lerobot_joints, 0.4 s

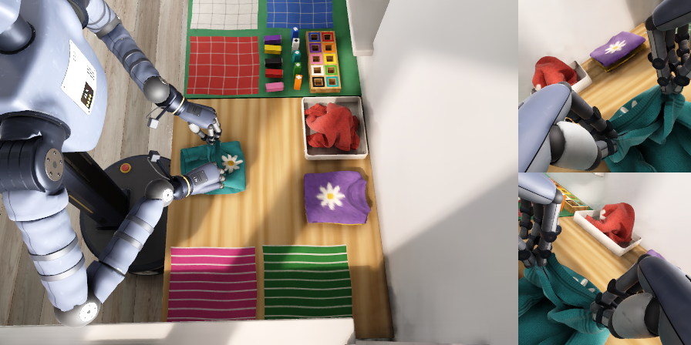R joints 5 47 -55 125 -6 -41 60, 374 -81 851, 17 30 -94, 89 36 27, 0, tips 15 43 124, 22 51 126, 4 50 126, -12 47 122, -28 49 109. L joints -6 29 -50 125 -19 -54 55, 365 30 851, 22 -26 -94, -94 20 -27, 0, tips 14 -39 125, 20 -50 126, 4 -51 125, -12 -47 122, -28 -49 109. Torso joints 774. Base. Camera 488 -535 1985, 2 37 -93, 100 -3 1
{"right_j1.pos": 4.6, "right_j2.pos": 47.4, "right_j3.pos": -55.3, "right_j4.pos": 125.1, "right_j5.pos": -6.0, "right_j6.pos": -40.8, "right_j7.pos": 59.8, "right_grip.pos": 0, "right_thumb_x.pos": 15.3, "right_thumb_y.pos": 43.4, "right_thumb_z.pos": 124.3, "right_index_x.pos": 22.4, "right_index_y.pos": 50.7, "right_index_z.pos": 125.8, "right_middle_x.pos": 4.4, "right_middle_y.pos": 50.2, "right_middle_z.pos": 126.2, "right_ring_x.pos": -12.1, "right_ring_y.pos": 47.0, "right_ring_z.pos": 121.9, "right_little_x.pos": -27.7, "right_little_y.pos": 48.8, "right_little_z.pos": 109.5, "left_j1.pos": -5.8, "left_j2.pos": 28.9, "left_j3.pos": -49.8, "left_j4.pos": 124.9, "left_j5.pos": -19.0, "left_j6.pos": -53.8, "left_j7.pos": 55.3, "left_grip.pos": 0, "left_thumb_x.pos": 14.3, "left_thumb_y.pos": -39.3, "left_thumb_z.pos": 124.6, "left_index_x.pos": 20.4, "left_index_y.pos": -50.4, "left_index_z.pos": 125.6, "left_middle_x.pos": 3.9, "left_middle_y.pos": -50.8, "left_middle_z.pos": 125.2, "left_ring_x.pos": -12.4, "left_ring_y.pos": -47.2, "left_ring_z.pos": 122.1, "left_little_x.pos": -27.9, "left_little_y.pos": -49.1, "left_little_z.pos": 109.2, "t1.pos": 773.9, "forward.pos": 0.0, "left.pos": 0.0, "turn_left.pos": 0.0}

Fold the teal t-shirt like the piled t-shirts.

{"right_j1.pos": -4.4, "right_j2.pos": 46.2, "right_j3.pos": -52.7, "right_j4.pos": 122.6, "right_j5.pos": -17.0, "right_j6.pos": -34.8, "right_j7.pos": 63.1, "right_grip.pos": 0, "right_thumb_x.pos": 19.4, "right_thumb_y.pos": 75.2, "right_thumb_z.pos": 106.7, "right_index_x.pos": 18.6, "right_index_y.pos": 30.8, "right_index_z.pos": 116.1, "right_middle_x.pos": 4.7, "right_middle_y.pos": 40.0, "right_middle_z.pos": 119.8, "right_ring_x.pos": -12.1, "right_ring_y.pos": 46.9, "right_ring_z.pos": 121.8, "right_little_x.pos": -27.7, "right_little_y.pos": 48.7, "right_little_z.pos": 109.5, "left_j1.pos": -13.0, "left_j2.pos": 28.3, "left_j3.pos": -49.6, "left_j4.pos": 121.6, "left_j5.pos": -29.7, "left_j6.pos": -45.9, "left_j7.pos": 60.0, "left_grip.pos": 0, "left_thumb_x.pos": 19.2, "left_thumb_y.pos": -72.4, "left_thumb_z.pos": 107.3, "left_index_x.pos": 19.3, "left_index_y.pos": -31.2, "left_index_z.pos": 116.3, "left_middle_x.pos": 4.8, "left_middle_y.pos": -41.8, "left_middle_z.pos": 120.3, "left_ring_x.pos": -12.4, "left_ring_y.pos": -47.0, "left_ring_z.pos": 122.0, "left_little_x.pos": -27.8, "left_little_y.pos": -49.1, "left_little_z.pos": 109.2, "t1.pos": 773.9, "forward.pos": 0.0, "left.pos": 0.0, "turn_left.pos": 0.0}
